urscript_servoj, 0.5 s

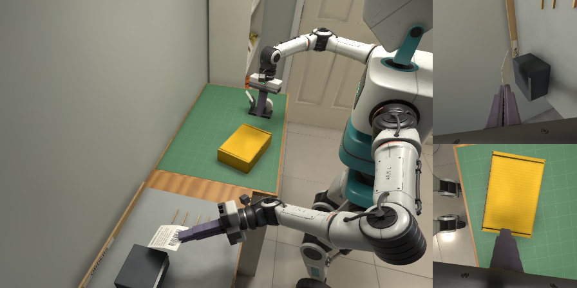R joints 91 22 -90 88 93 -84 -19, 487 -46 173, 1 11 -99, 100 -9 0, 0. L joints 72 93 -113 113 -23 -59 28, 467 617 167, 78 58 -25, -28 -3 -96, 0. Torso joints 382. Base. Camera 215 923 851, 34 -67 -66, -89 -46 1
servoj([1.5841, 0.3916, -1.5791, 1.5432, 1.6217, -1.4618, -0.3286]) # right
rq_move(255) # right
servoj([1.2550, 1.6305, -1.9731, 1.9731, -0.4073, -1.0344, 0.4804]) # left
rq_move(255) # left
set_torso([0.382])
set_base([0.000, 0.000, 0.0000])

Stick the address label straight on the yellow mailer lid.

servoj([1.5911, 0.3294, -1.5895, 1.4872, 1.6162, -1.4865, -0.3216]) # right
servoj([1.2073, 1.6523, -1.9462, 2.0806, -0.6693, -0.8322, 0.5174]) # left
set_torso([0.378])
